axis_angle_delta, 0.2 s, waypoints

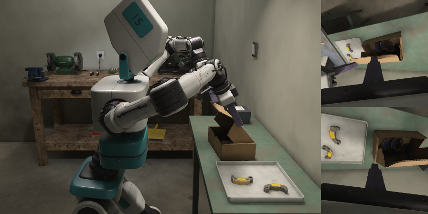R 505 -117 1034, 48 25 -84, -10 97 23, 0. L 428 29 1084, 33 -33 -88, 9 94 -32, 0. Base. Camera 254 -1210 1418, -4 96 -28, 100 4 -1

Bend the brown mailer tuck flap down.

right position: 2.0 0.1 0.0; rotation: 0.55 0.73 0.40 8.6
left position: 0.1 0.0 -0.1
base: 0.0 0.0 0.0
